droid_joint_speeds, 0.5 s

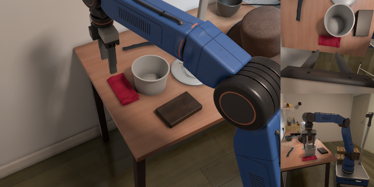R joints 45 21 69 0 90 -71, 786 -593 893, 0 0 -100, -44 90 0, 70. Camera 672 137 1559, 1 -66 -75, -100 1 -2

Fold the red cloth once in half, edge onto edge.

done
